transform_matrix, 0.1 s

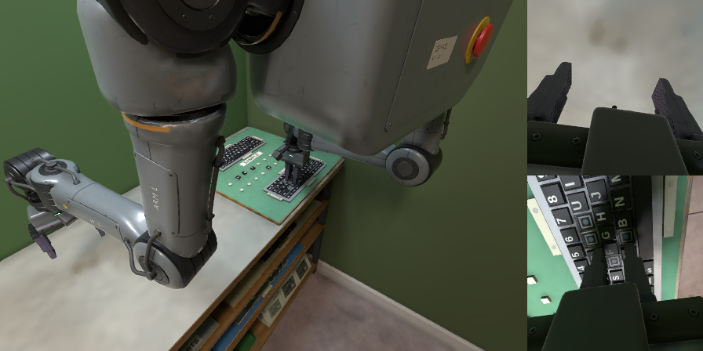R 337 -243 36, 0 0 -100, -97 -23 0, 22. L 433 408 103, 0 0 -100, 0 -100 0, 94. Base. Camera -187 342 606, 62 -53 -58, -65 -76 0
right matrix: 0.234 -0.972 0.000 0.337 -0.972 -0.234 0.004 -0.243 -0.004 -0.001 -1.000 0.036; gripper: 0.022
left matrix: 1.000 0.000 -0.001 0.433 0.000 -1.000 -0.001 0.408 -0.001 0.001 -1.000 0.103; gripper: 0.094
base: 0.000 0.000 0.000

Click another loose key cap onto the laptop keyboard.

right matrix: 0.217 -0.976 -0.005 0.339 -0.976 -0.217 -0.007 -0.245 0.006 0.006 -1.000 0.044
left matrix: 1.000 0.000 0.000 0.433 0.000 -1.000 0.000 0.409 0.000 0.000 -1.000 0.104
